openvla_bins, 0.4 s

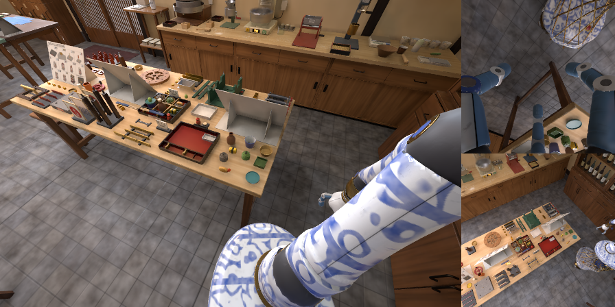R 374 237 673, 0 64 77, -98 -17 14, 89, tips 0 -52 147, 46 26 147, -46 26 147. Base. Camera 825, 0 -63 -77

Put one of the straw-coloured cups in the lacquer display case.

128 128 128 128 128 128 161 128 128 128 128 128 128 128 128 128 137 52 174
